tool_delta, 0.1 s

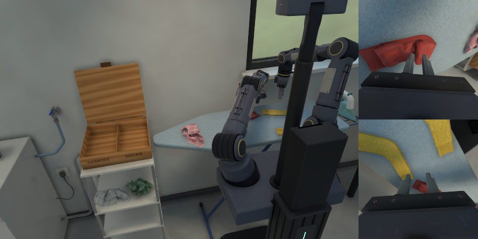R 531 694 1303, 0 100 0, -46 0 -89, 36. L 334 804 1339, -43 89 -13, -86 -45 -24, 19. Base. Camera 1745, -4 53 85, 100 7 0

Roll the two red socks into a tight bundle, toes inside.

L500507489512499502521 B500500500
